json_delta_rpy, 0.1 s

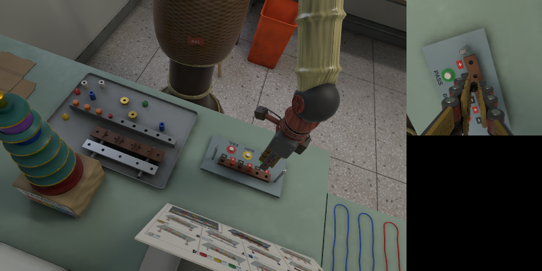R 674 239 102, -2 0 -100, 87 -49 -1, 9. Base. Camera 1016 -1 743, -53 8 -84, -6 99 13

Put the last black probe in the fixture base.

{"arm": {"position": {"x": 0.1, "y": 0.0, "z": -9.8}, "grip": 0.00}}
